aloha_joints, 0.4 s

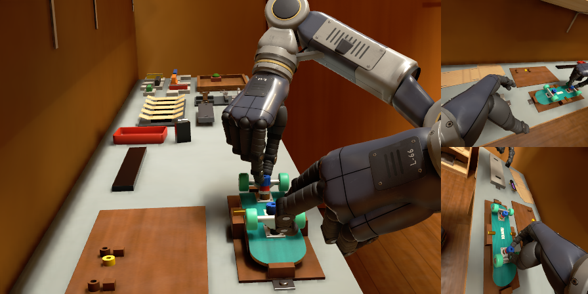R joints -22 38 46 90 12 -112 -78, 498 -162 63, 2 0 -100, 42 91 1, 4, tips 14 34 124, 17 61 126, 7 45 62, -10 43 56, -22 42 51. L joints -96 4 122 126 43 -90 11, 407 152 120, 10 -70 -70, -99 -14 0, 91, tips 15 6 124, 24 -100 125, 6 -101 125, -10 -40 66, -21 -39 59. Torso joints 558. Base. Camera 459 704 331, 11 -96 -26, -99 -11 -3
[-1.683, 0.076, 2.126, 2.197, 0.754, -1.570, 0.194, 0.95, 0.015, 0.006, 0.124, 0.024, -0.100, 0.125, 0.006, -0.101, 0.125, -0.010, -0.040, 0.066, -0.021, -0.039, 0.059, -0.388, 0.658, 0.795, 1.570, 0.210, -1.955, -1.364, 0.04, 0.014, 0.034, 0.124, 0.017, 0.061, 0.126, 0.007, 0.045, 0.062, -0.010, 0.043, 0.056, -0.022, 0.042, 0.051, 0.558, 0.000, 0.000, 0.000]

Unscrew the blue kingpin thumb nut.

[-1.682, 0.087, 2.131, 2.195, 0.750, -1.571, 0.181, 0.95, 0.015, 0.007, 0.124, 0.024, -0.100, 0.125, 0.006, -0.100, 0.125, -0.010, -0.040, 0.066, -0.021, -0.039, 0.060, -0.012, 0.641, 0.258, 1.406, 0.546, -2.012, -1.401, 0.00, 0.016, 0.045, 0.120, 0.018, 0.046, 0.121, 0.007, 0.045, 0.062, -0.010, 0.043, 0.055, -0.021, 0.042, 0.051, 0.560, 0.000, 0.000, 0.000]
